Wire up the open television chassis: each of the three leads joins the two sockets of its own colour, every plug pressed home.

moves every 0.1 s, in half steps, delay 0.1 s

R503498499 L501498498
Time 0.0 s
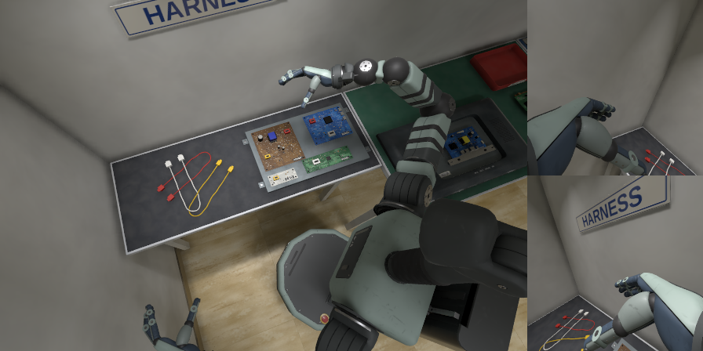C570 R522662374430549449437491577081t513490603i518589604m503590605r489590602e633671370 L453660235484538591599506515081t513510603i518411604m503411605r489410602e511679146

R503494499 L501494498
R501482498e500484500 L503484499e500484500
R501468498e500468500 L503468499e500468500
R501454498e500456500 L503454499e500456500
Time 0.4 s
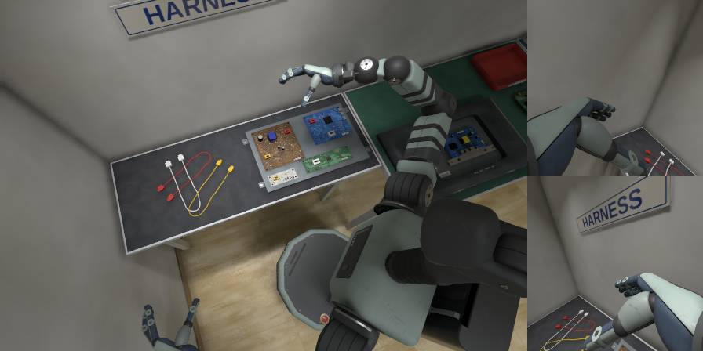C570 R522660374430549449437491577081t513490603i518589604m503590605r489590602e633669370 L453659235484539591599506515081t513510603i518411604m503411605r489410602e511678146

R503446499e497452501 L502444496e496450503
R503448499e497454501 L501448498e497452501
R503456499e500458500 L503456499e500458500
R501458498e500458500 L503458499e500458500
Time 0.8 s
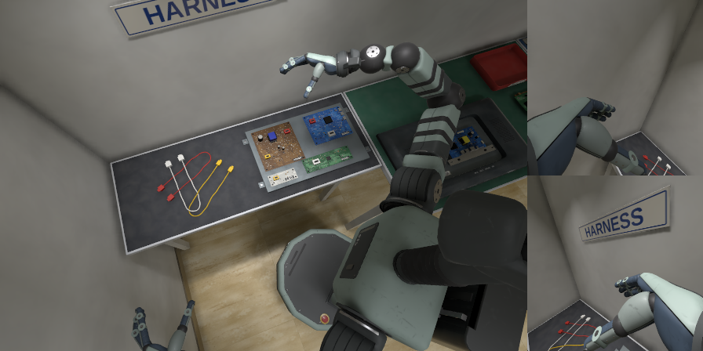C570 R522649374430549449437491577081t513490603i518589604m503590605r489590602e632660370 L452647235484538591599506515081t513510603i518411604m503411605r489410602e510668147

R501458498e500458500 L503458499e500458500
R503460499e500460500 L503462499e500460500
R503462499e500462500 L503462499e500462500
R503460499e500462500 L501460498e500462500
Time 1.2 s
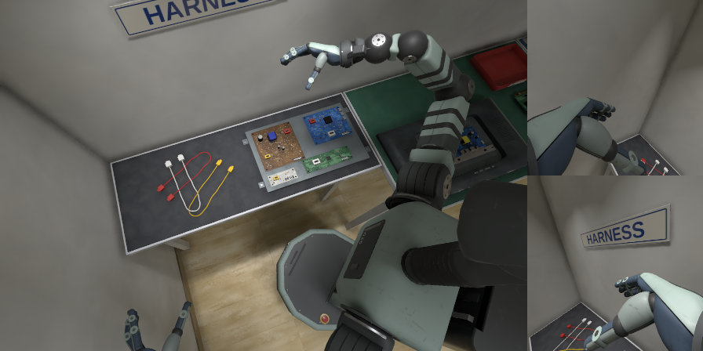C570 R522640374430549449437491577081t513490603i518589604m503590605r489590602e632651370 L453639235484539591599506515081t513510603i518411604m503411605r489410602e510659147

R501460498e500462500 L501460498e500462500
R502468496e503466499 L503468499e503466499
R502482496e505476498 L503482499e505478498
R503494499
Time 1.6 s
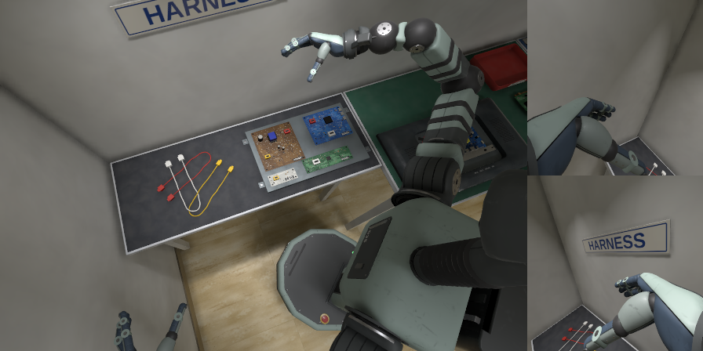C570 R522633374430549449437491577081t513490603i518589604m503590605r489590602e632643370 L453631235484538591599506515081t513510603i518411604m503411605r489410602e511651147

hold
hold
hold
hold
B501501495
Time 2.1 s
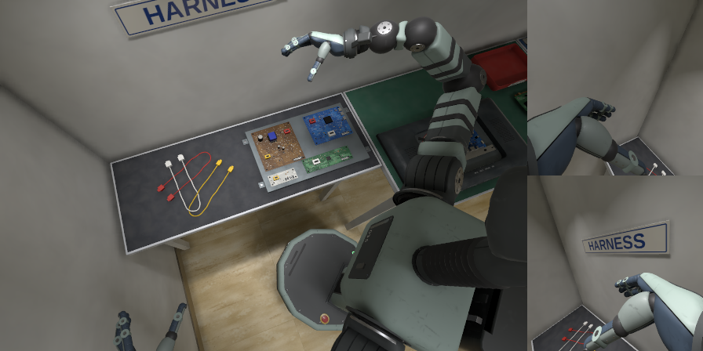C570 R522633374430549449437491577081t513490603i518589604m503590605r489590602e633642370 L453632235484539591599506515081t513510603i518411604m503411605r489410602e511651146

B503504483
B506507467
B509510453
B512512441
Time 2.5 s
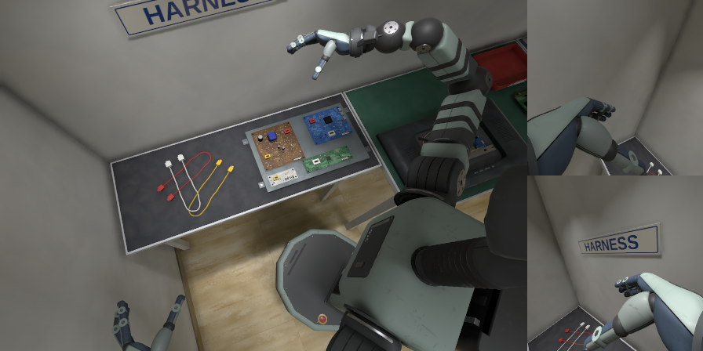C570 R527633377427549452441491580081t513490603i518589604m503590605r489590602e637642367 L451631241489538592599506510081t513510603i518411604m503411605r489410602e504650149

B514514433
B514515427
B514516426
B514515429
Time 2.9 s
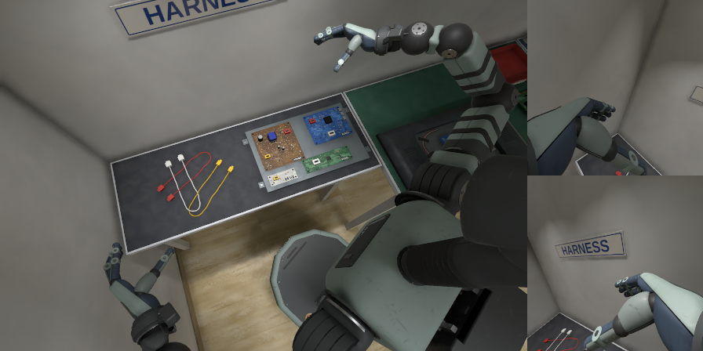C570 R541633383420549464455491589081t513490603i518589604m503590605r489590602e650642354 L444631261504538592600506494081t513510603i518411604m503411605r489410602e480650165

B513514436
B511511445
B508509457
B505506471
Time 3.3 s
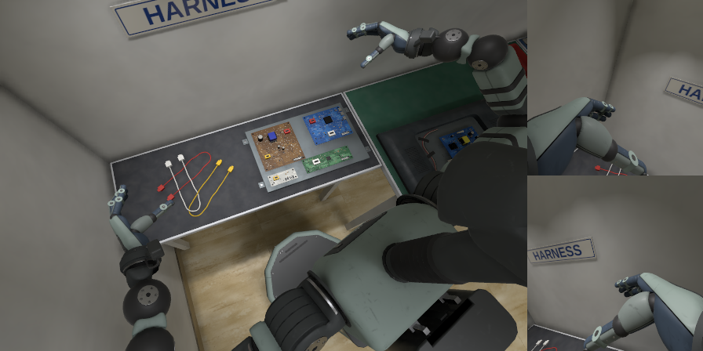C570 R563633388415549483475491596081t513490603i518589604m503590605r489590602e662642338 L441632290524538589596506472081t513510603i518411604m503411605r489410602e458650185

B502503487
hold
hold
hold
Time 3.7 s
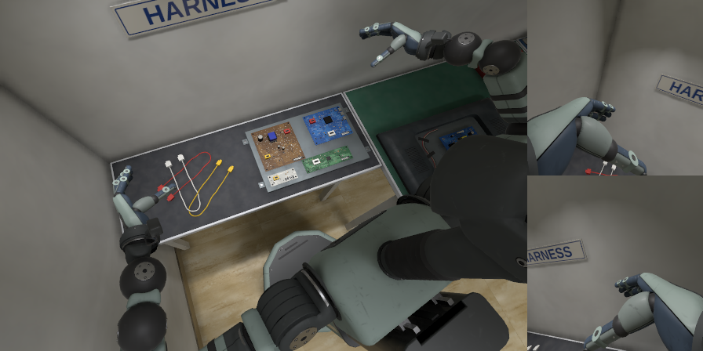C570 R568633388414549487480491598081t513490603i518589604m503590605r489590602e664642333 L442631297528538588594506467081t513510603i518411604m503411605r489410602e453651191

hold
hold
hold
hold
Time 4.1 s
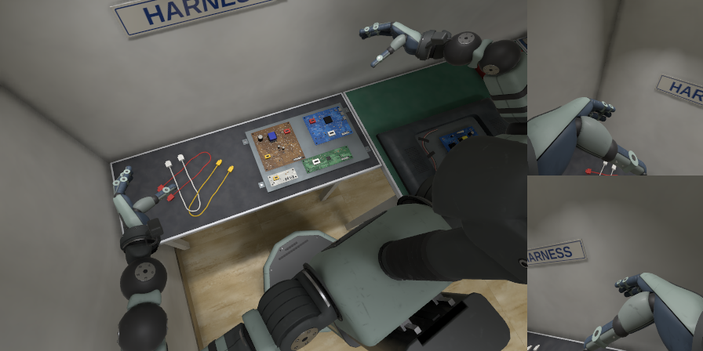C570 R568633388414549487480491598081t513490603i518589604m503590605r489590602e664642333 L442631297528538588594506467081t513510603i518411604m503411605r489410602e453650191

hold
Li499500500m500504500r500501500
Li498500500m500524497r500515501
Li496500500m501545480r500540492
Li496500500m501546466r502554468
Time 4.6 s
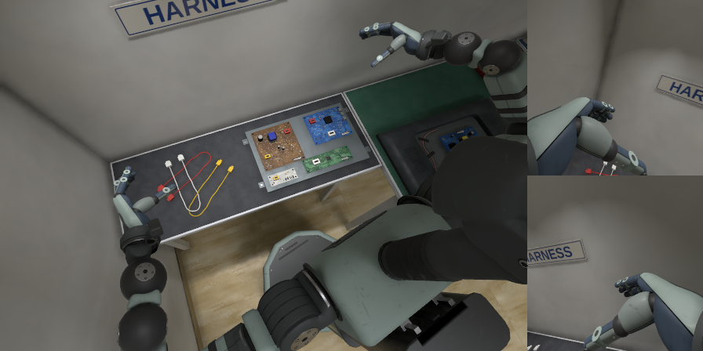C570 R568633388414549487480491598081t513490603i518589604m503590605r489590602e664642333 L442631297528538588594506467080t513510603i516411604m503424604r489418603e453650191

Lm501529461r502540454
Lm501511475r502518462
hold
Lm500501496r500500494
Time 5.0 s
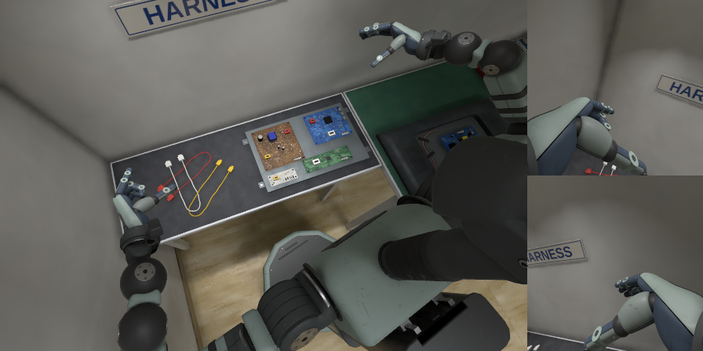C570 R568633388414549487480491598081t513490603i518589604m503590605r489590602e664642333 L442631297528538588594506467060t513511603i513412604m505463565r491466559e453650191

L501502503t500499500i500502500m500500498
L501518532496504507500t500496501i500505501r500500499
L503538565492510514500t500492501i500508501
L505554583491510516500t500490501i500508500
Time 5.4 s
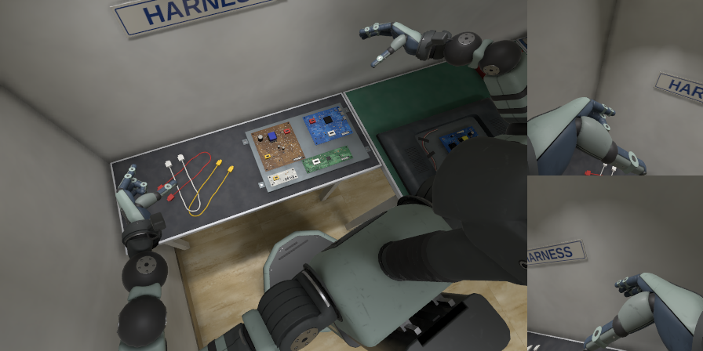C570 R568633388414549487480491598081t513490603i518589604m503590605r489590602e664642333 L442633299528540587594507466057t513509604i513416606m505463562r491466556e452649192

L507562583492510514500t500489501i500506499
L510566574494508511500t500489500
L514572567495508509500t500488500i500504499
L515578560496506507500t500490500i500507500
